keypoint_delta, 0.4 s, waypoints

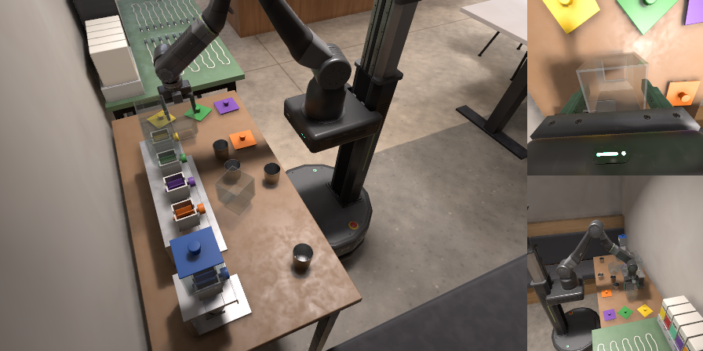R -320 786 986, 2 100 1, 93 -2 37, 88. Base. Camera 912, -1 76 65, 100 1 0

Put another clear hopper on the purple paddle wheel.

R500360494510499504490499496 B500500500
